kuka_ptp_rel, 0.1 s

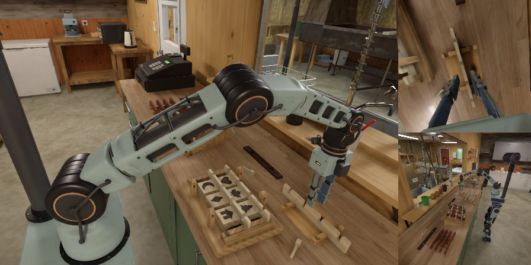R joints 16 55 20 62 -18 66 -86, 667 -66 96, 0 0 -100, 100 -1 0, 32. Torso joints 442. Base. Camera 85 -436 650, 36 79 -49, 91 -41 2

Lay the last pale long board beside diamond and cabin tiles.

PTP_REL {A1 -0.03, A2 0.53, A3 -0.15, A4 0.38, A5 -0.14, A6 -0.92, A7 0.12}
